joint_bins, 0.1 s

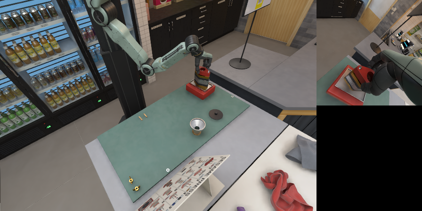R joints -54 29 100 30 -104 -46, 329 534 1047, 6 3 -100, -40 92 0, 47, tips 22 22 149, 31 88 150, 8 90 150, -14 52 67. Torso joints 709. Base. Camera 1157 56 1685, -68 12 -72, 27 96 -10

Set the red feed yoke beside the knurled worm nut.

128 128 128 128 128 128 106 128 128 128 128 128 128 128 129 128 128 128 128 128 128 128 128
